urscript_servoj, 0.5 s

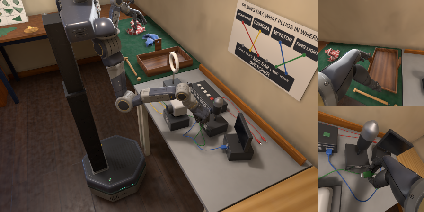R joints 65 21 -30 86 14 -70 4, 456 -483 128, 1 11 -99, 81 -59 -6, 5, tips 9 39 122, 25 60 126, 7 58 124, -10 43 56, -22 42 51. L joints 34 31 0 123 21 -112 25, 441 331 361, 24 -35 -91, -82 -57 0, 96, tips 15 12 123, 21 -106 124, 4 -106 125, -13 -107 122, -28 -104 102. Torso joints 732. Base. Camera -92 -1187 1011, 30 68 -67, 91 -41 -1
servoj([1.1303, 0.3692, -0.5306, 1.4983, 0.2489, -1.2230, 0.0760]) # right
rq_move(242) # right
set_thumb([0.009, 0.039, 0.122]) # right
set_index([0.025, 0.060, 0.126]) # right
set_middle([0.007, 0.058, 0.124]) # right
set_ring([-0.010, 0.043, 0.056]) # right
set_little([-0.022, 0.042, 0.051]) # right
servoj([0.5917, 0.5331, -0.0047, 2.1526, 0.3611, -1.9573, 0.4340]) # left
rq_move(0) # left
set_thumb([0.015, 0.012, 0.123]) # left
set_index([0.021, -0.106, 0.124]) # left
set_middle([0.004, -0.106, 0.125]) # left
set_ring([-0.013, -0.107, 0.122]) # left
set_little([-0.028, -0.104, 0.102]) # left
set_torso([0.732])
set_base([0.000, 0.000, 0.0000])

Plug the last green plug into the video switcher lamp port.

servoj([0.9832, 0.3064, -0.5487, 1.5823, -0.0092, -1.2570, 0.5106]) # right
rq_move(255) # right
set_thumb([0.018, 0.065, 0.111]) # right
set_index([0.021, 0.044, 0.119]) # right
set_middle([0.006, 0.045, 0.118]) # right
set_ring([-0.010, 0.043, 0.055]) # right
set_little([-0.021, 0.041, 0.051]) # right
set_base([0.000, 0.000, -0.0002])
